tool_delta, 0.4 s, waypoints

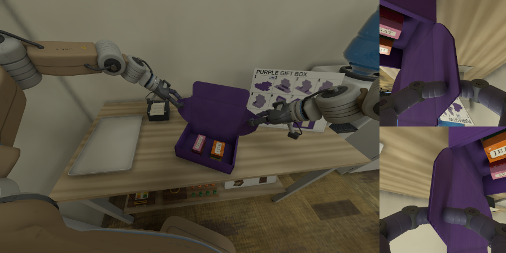R 240 334 370, -41 71 57, -81 0 -58, 1, tips 0 -11 129, 0 7 129. L -28 333 471, 69 70 16, -22 0 98, 3, tips 0 16 129, 0 -4 129. Base. Head 19 45. Camera 518, 0 71 70, 100 0 0

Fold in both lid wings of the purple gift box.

R502503498508499508499t500514491i500478485 L502496497492500492497t500487492i500519485 B500500500 E499500
